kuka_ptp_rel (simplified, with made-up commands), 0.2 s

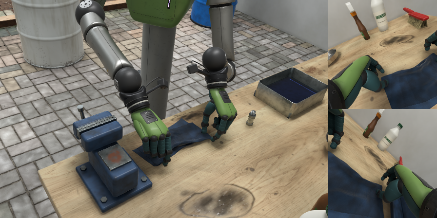R joints 71 -12 -84 36 75 -26 -8, 689 233 922, 22 22 -95, 56 77 31, 19, tips 15 24 124, 15 73 125, 6 43 71, -10 41 61, -21 39 57. L joints 13 17 1 115 -4 -92 58, 543 342 924, 26 -17 -95, -59 -81 -1, 12, tips 15 -27 125, 16 -66 125, 6 -43 72, -10 -41 62, -22 -40 56. Camera 1224 361 1518, -77 -19 -62, -30 95 9

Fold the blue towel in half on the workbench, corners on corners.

R: GRIP(31.2)
R: SET_thumb({thumb_x 0.5, thumb_y -2.0, thumb_z 0.7})
R: SET_index({index_x 0.2, index_y -1.2, index_z -0.1})
R: SET_middle({middle_x 0.0, middle_y -0.3, middle_z 1.3})
R: SET_ring({ring_x 0.0, ring_y 0.7, ring_z 1.0})
R: SET_little({little_x -0.2, little_y -1.1, little_z 0.7})
L: GRIP(16.8)
L: SET_ring({ring_x 0.1, ring_y -0.1, ring_z 1.5})
L: SET_little({little_x -0.1, little_y 0.1, little_z 1.4})
